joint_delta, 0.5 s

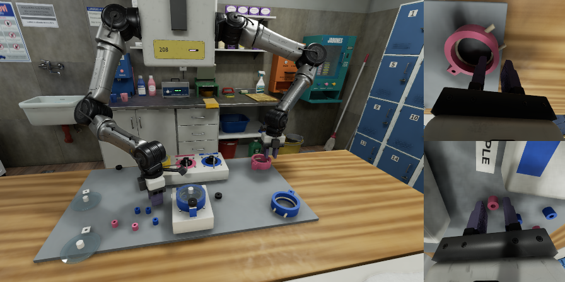R joints 24 21 -55 83 31 -83 117, 432 -121 29, 0 0 -100, 94 34 0, 31. L joints 45 71 -105 112 43 -47 54, 260 390 67, 0 0 -100, 16 99 0, 29. Torso joints 574. Base. Camera 1000 -37 504, -89 18 -42, 19 98 2

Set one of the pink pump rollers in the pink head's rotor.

R499501502501502502498469 B500500500
